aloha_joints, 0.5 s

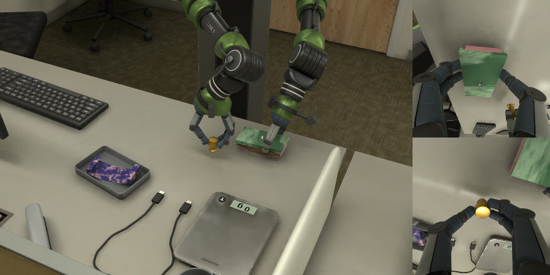R joints -26 22 58 -35 -101 -60, 535 -71 66, 1 0 -100, 8 100 0, 21, tips 0 -19 145, 12 19 146, -12 19 146. L joints -9 2 80 28 -48 156, 500 83 37, -11 -21 -97, 91 -42 -1, 60, tips 0 38 145, 12 -39 147, -12 -38 146. Torso joints 725. Base. Camera 1580 -72 907, -78 -1 -62, -1 100 0
[-0.158, 0.032, 1.389, 0.492, -0.836, 2.728, 0.47, 0.000, 0.038, 0.145, 0.012, -0.039, 0.147, -0.012, -0.038, 0.146, -0.450, 0.384, 1.020, -0.606, -1.758, -1.044, 0.16, 0.000, -0.019, 0.145, 0.012, 0.019, 0.146, -0.012, 0.019, 0.146, 0.725, 0.000, 0.000, 0.000]

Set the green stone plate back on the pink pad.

[-0.166, 0.027, 1.389, 0.476, -0.821, 2.731, 0.35, 0.000, 0.020, 0.142, 0.012, -0.025, 0.145, -0.012, -0.025, 0.144, -0.450, 0.384, 1.021, -0.606, -1.759, -1.044, 0.04, 0.000, -0.012, 0.143, 0.012, 0.014, 0.144, -0.012, 0.014, 0.145, 0.725, 0.000, 0.000, 0.000]
